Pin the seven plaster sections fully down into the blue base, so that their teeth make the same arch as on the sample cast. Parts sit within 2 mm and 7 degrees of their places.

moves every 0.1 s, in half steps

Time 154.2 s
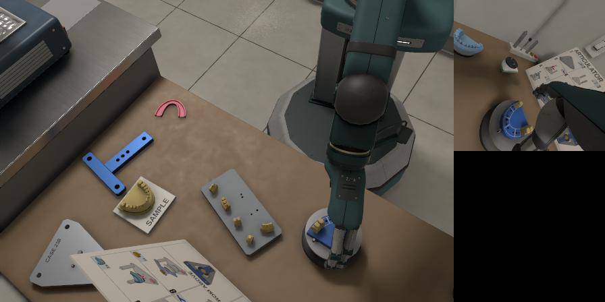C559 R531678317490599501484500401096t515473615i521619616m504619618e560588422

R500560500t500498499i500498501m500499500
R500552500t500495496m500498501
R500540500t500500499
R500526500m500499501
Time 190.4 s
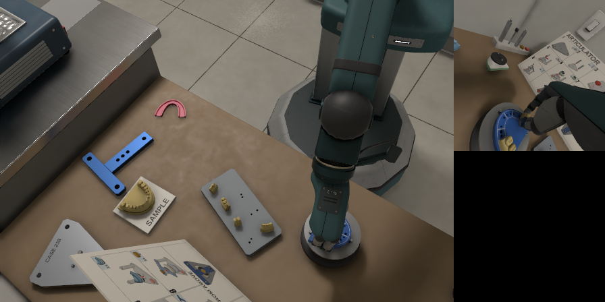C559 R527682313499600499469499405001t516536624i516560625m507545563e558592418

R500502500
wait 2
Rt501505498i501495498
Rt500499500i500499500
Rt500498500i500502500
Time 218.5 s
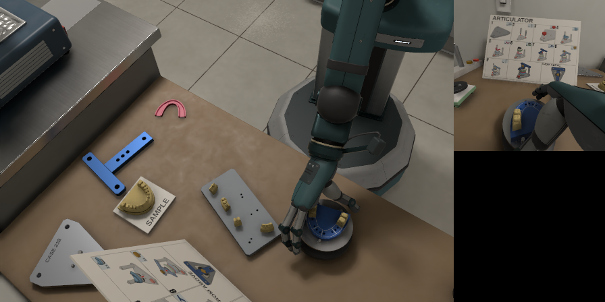C559 R529690320531582452416500446096t515476617i521617617m504618618e557588423

R500498503524478517500
R500498503524476517500
R500500500523476518500
R502500499520474518500
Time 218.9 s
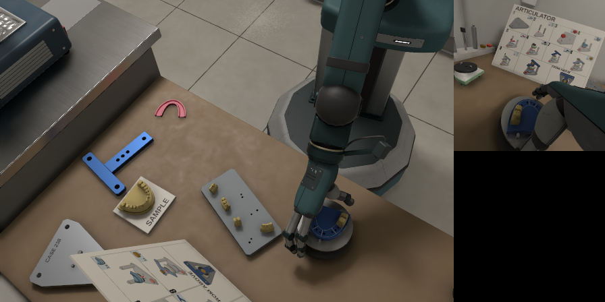C559 R529691321526592472427500432096t515476617i521617617m504618618e558588423

R502500499518472519500
R502500499517472517500
R500500497516472518500
R502500499514472520500
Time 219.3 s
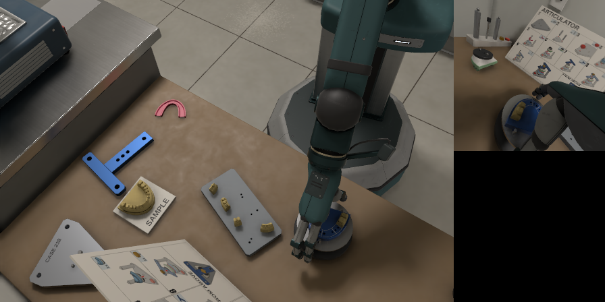C559 R529691321517598488443500418096t515476617i521617617m504618618e557589421

R500502500512474516500
R500502500508482511500
R500502500505490507500
hold
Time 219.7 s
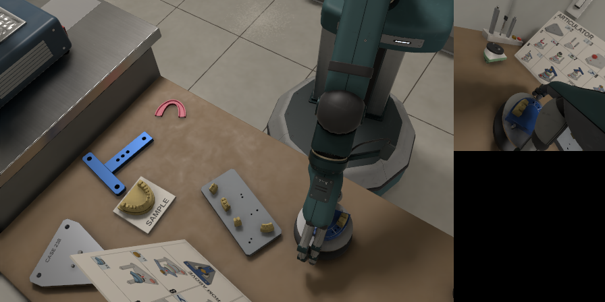C559 R528691322510599495453500412096t515476617i521617617m504618618e557590421

hold
Rt500503501i500495503m500495503
Rt500504502
Rt500504502i500495503m500495503
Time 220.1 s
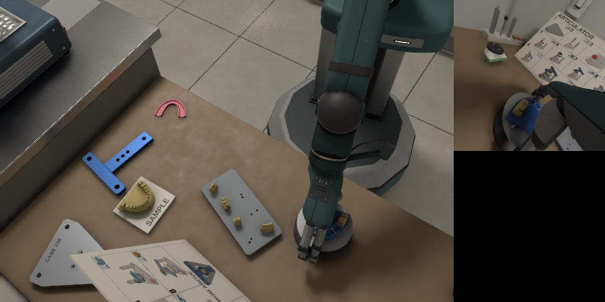C559 R528691322510599495453500412096t515479618i521613620m504614621e557590421

Rt500503502i500496503m500495503
Ri500496503m500495503
Rt500502501i500494503m500495503
Rt500497498i500493503m500495502
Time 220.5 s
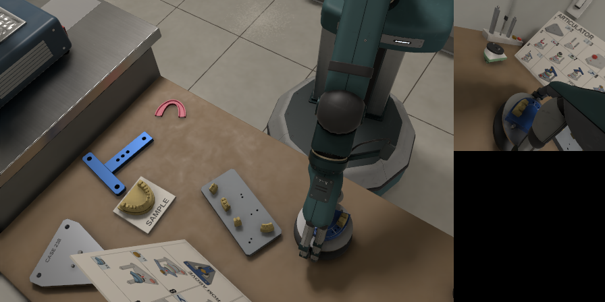C559 R528691322510599495453500412096t515482620i521608623m504608625e557590421

Rt500496498i500498501m500495501
Rm500495500
R501500502m500495500
Rm500495500
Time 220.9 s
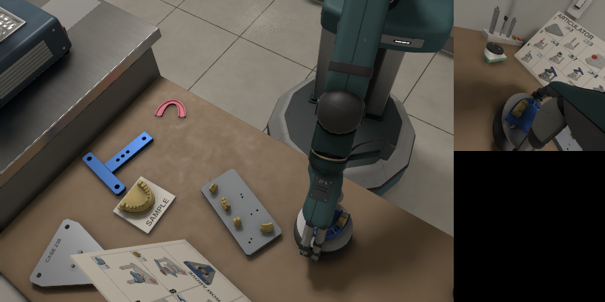C559 R528691321510599495453500412096t515478618i521609623m504602625e557590421

Rm500494501
Rm500495500
Rm500495500
Rm500495500
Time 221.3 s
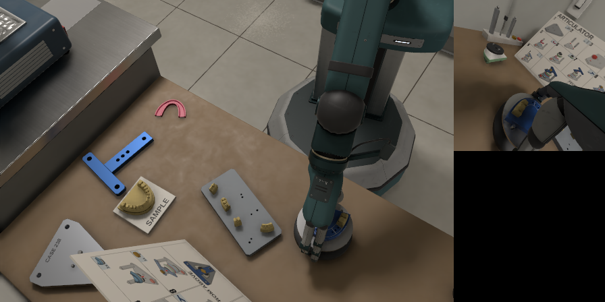C559 R528691321510599495453500412096t515478618i521609623m504595625e557590421

Rm500495500
Rm500495500
Rm500495500
Rt500505502i500495502m500499500
Rt500515505i500488504m500496500
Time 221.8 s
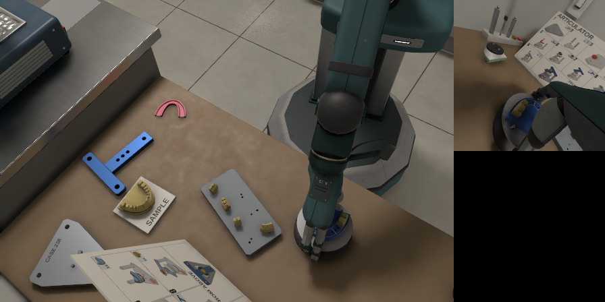C559 R528691321510599495453500412096t515479618i521608623m504591625e557590421

Rt501526506i500480505m500492499
Rt501532505i499475505m500489499
Rt500527503
Rt500530503i498475504m500487498
R501502502
R499502498
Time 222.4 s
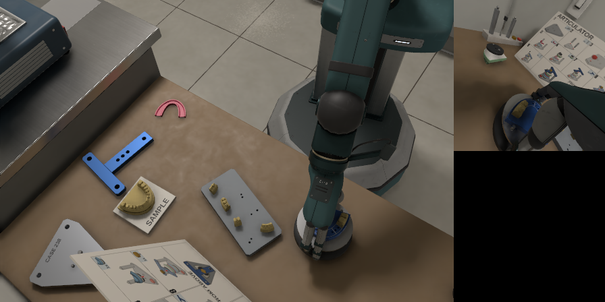C559 R529691321510599495453500412090t515490623i521603625m503588625e558590420

R495502493m501488499
R491502484
R487502478
R484502474i499478504m501491499
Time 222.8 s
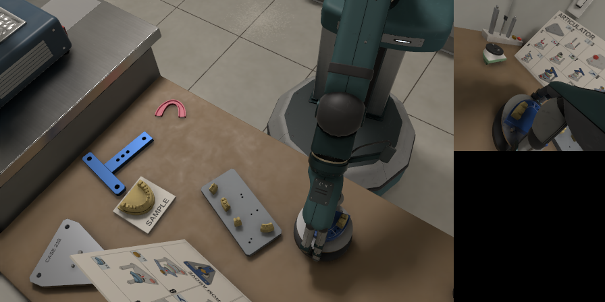C559 R528691320511599496453501412091t515488622i521601626m503586625e557591419

R485504476i499477503m501491498
R492504489
R495504496
R493502497496506498500
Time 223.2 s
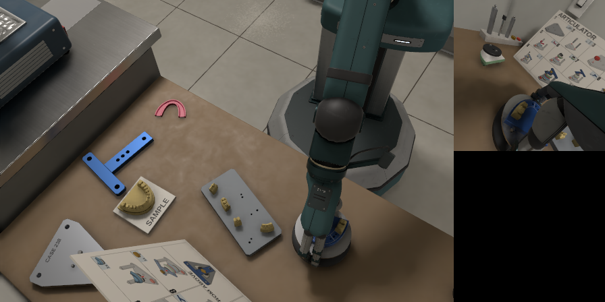C559 R527691318511599495453501412091t515487622i522600626m503586625e557592418

R490502500493514493500
R490502500491518491500
R488500501491516491500t504533503m500489499
R490500507494512495500
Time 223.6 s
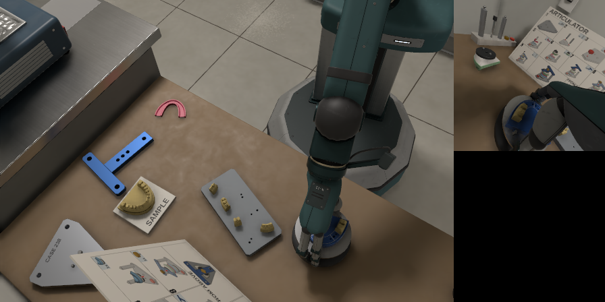C559 R528691317515598491446501416090t512488622i523600626m504587625e557592418

R492500513t507532503
R496502518
R498502518
R496500512t503529502i497476503m501486498
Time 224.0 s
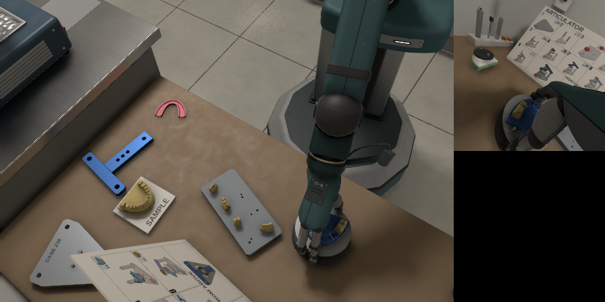C559 R528691319517598489443500418089t516491623i522601625m503588625e557590420

R495500506
R493500505
Rt500528502i497475503
hold
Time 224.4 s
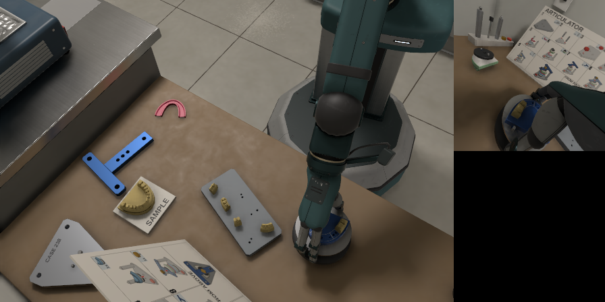C559 R528691319517598488443500418089t518491623i522601625m503588625e557590420

hold
Rt499528502
hold
hold
R500500500500500500500t498527502
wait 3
R500500500
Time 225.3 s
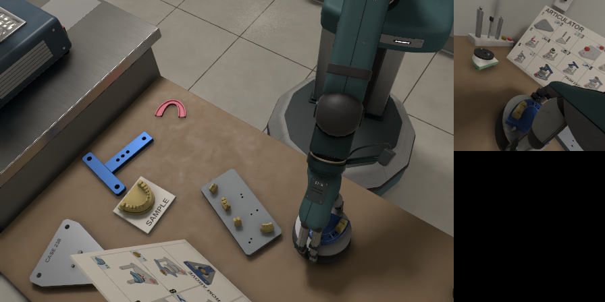C559 R528691319517598489443500418089t516491623i521601625m503588625e557591420

hold
Rt498528502m502486498
hold
Rt498519502i499483503m502490499
R495500503t500506501i500495501m501497500
R495500506t500499500i500501500m500501500
R495500506t500497500i499502500m500503500
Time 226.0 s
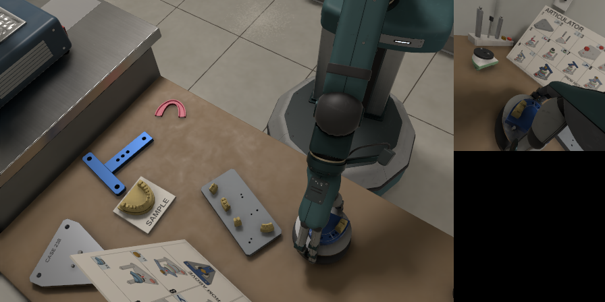C559 R528691319517598489443500418094t517489623i522605624m503591625e557591420

R495500503t499495499i499503499m499505500
Rt499488494i499514491m500523496
R497500502t503483489i498518486m501531491
Rt496490493i499513489m502521493
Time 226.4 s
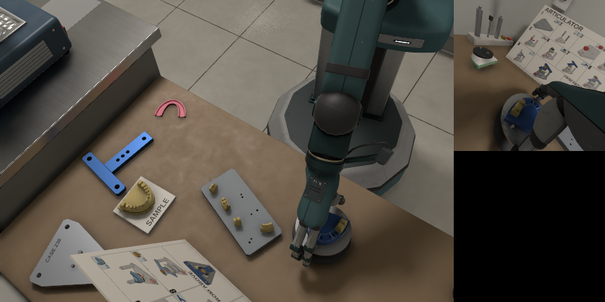C559 R527691320517598489443500418096t518473616i521620615m503616620e557590420

Rt498499498i500503498m501507496
R500500500t498504502i501496504
Rt500503502i501495505
hold
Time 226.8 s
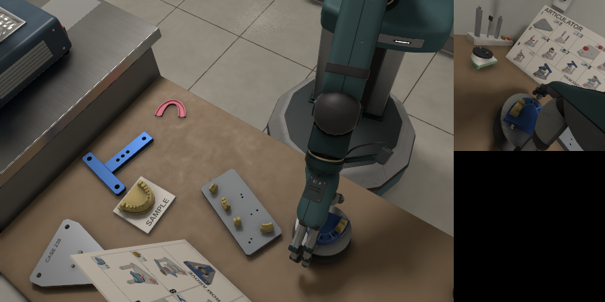C559 R527691320517598489443500418096t515476617i521618617m504618618e557590420

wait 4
Rm500499501
hold
hold
R500498500
R500496500
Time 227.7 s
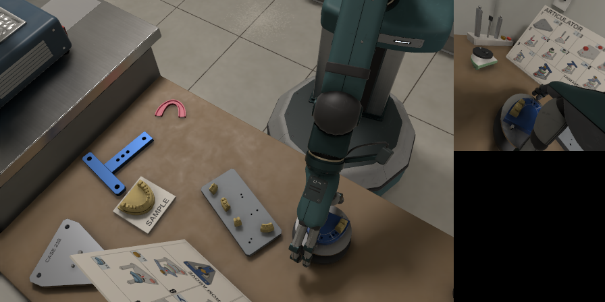C559 R527691320517598489443500418096t515477617i521617618m504617619e557590420

R500484500
R500468500
R500444500
R500432500
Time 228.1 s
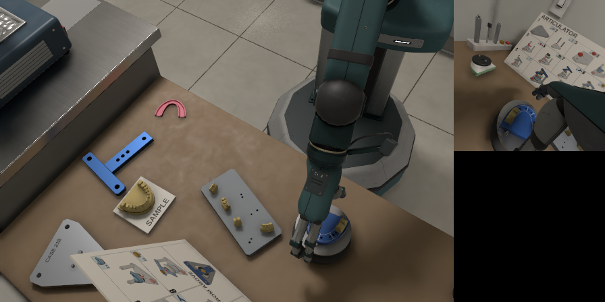C559 R527682320516598488443500418096t515477617i521617618m504617619e558588423

R500440500
R500460500
R500482500
hold
